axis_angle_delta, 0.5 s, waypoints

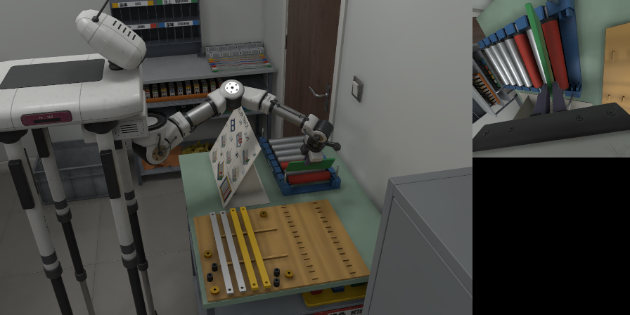R 842 67 147, -5 47 -88, -1 -88 -47, 7. Base. Camera 293 -1411 1169, 15 83 -54, 98 -18 -2

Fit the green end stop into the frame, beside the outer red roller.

position: 0.2 -0.9 0.8; rotation: -1.00 0.07 0.06 25.0; gripper: 0.0
base: 0.0 0.0 0.0
